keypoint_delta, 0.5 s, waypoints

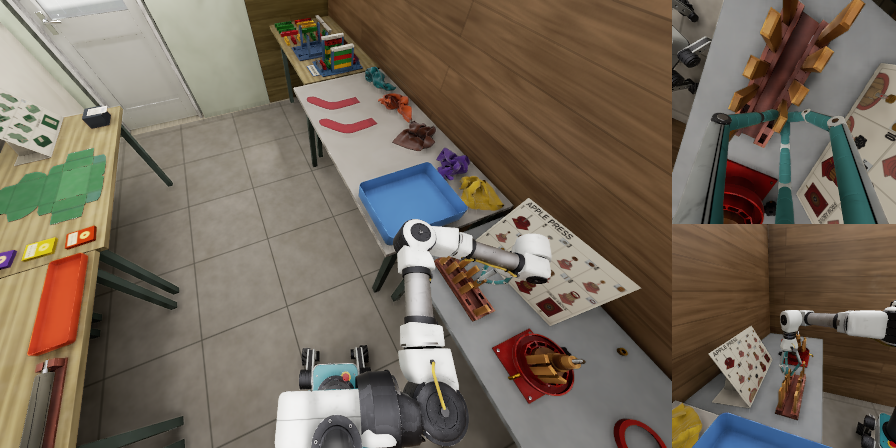R 589 948 314, 0 100 0, 93 0 37, 5, tips 0 -15 199, 6 4 198, -2 4 199. Base. Camera 1047, 0 85 52, 100 0 0

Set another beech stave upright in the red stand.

R500412500496501499505500502t500516495i483490493m517487491 B500500500
